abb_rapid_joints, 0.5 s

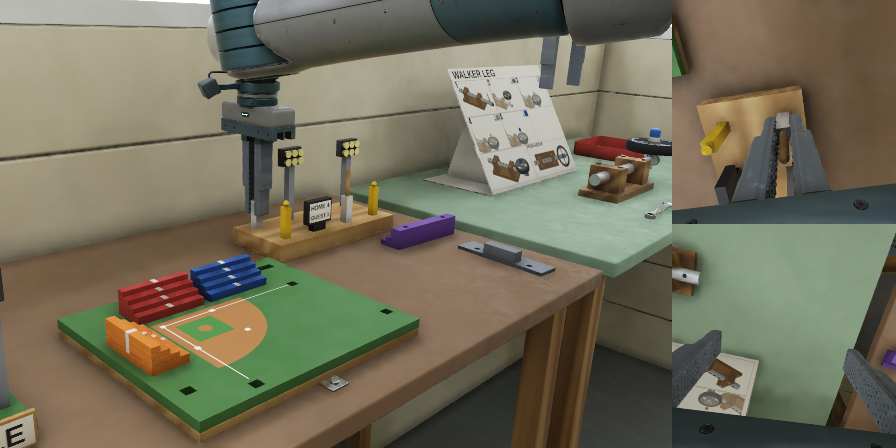R joints 82 79 -66 113 -85 106 -146, 472 -501 266, 0 0 -100, 0 100 0, 128. L joints 79 11 -86 60 -100 86 133, 738 54 66, 0 0 -100, 100 -10 0, 13. Torso joints 718. Base. Camera -19 803 367, 59 -75 -29, -78 -63 4
T_ROB_R: MoveAbsJ [82.3,78.9,-65.5,112.8,-84.8,106.0,-145.7], vmax, fine, tool0;
T_ROB_R: g_MoveTo 128.0;
T_ROB_L: MoveAbsJ [79.3,10.7,-86.4,59.7,-99.9,86.0,133.5], vmax, fine, tool0;
T_ROB_L: g_MoveTo 12.8;
Set_torso [717.6];
Set_base [0.0,0.0,0.0];

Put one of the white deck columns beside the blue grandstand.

T_ROB_R: MoveAbsJ [82.3,78.9,-65.5,112.9,-84.7,106.1,-145.6], vmax, fine, tool0;
T_ROB_L: MoveAbsJ [83.2,14.3,-84.7,66.1,-97.5,90.5,136.0], vmax, fine, tool0;
T_ROB_L: g_MoveTo 0.3;
